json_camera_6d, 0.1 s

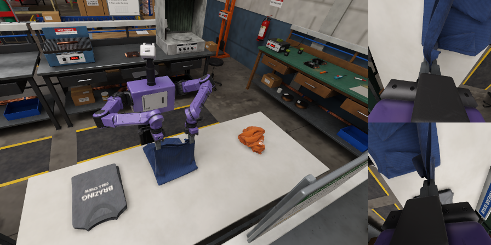R -155 146 1042, -1 81 58, 43 53 -73, 4. L 44 118 1124, -1 81 58, -43 -53 73, 8. Base. Camera 1909, 7 -74 -67
{"right": {"position": [-0.155, 0.146, 1.042], "rotation": [0.903, -0.241, 0.355, 0.429, 0.531, -0.731], "gripper": 0.004}, "left": {"position": [0.044, 0.118, 1.124], "rotation": [-0.902, 0.243, -0.356, -0.431, -0.527, 0.732], "gripper": 0.008}, "base": [0.000, 0.000, 0.000]}

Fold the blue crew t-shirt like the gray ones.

{"right": {"position": [-0.146, 0.160, 1.028], "rotation": [0.904, -0.241, 0.355, 0.428, 0.526, -0.735], "gripper": 0.000}, "left": {"position": [0.053, 0.131, 1.109], "rotation": [-0.902, 0.243, -0.357, -0.432, -0.522, 0.735], "gripper": 0.007}, "base": [-0.014, 0.000, 0.000]}
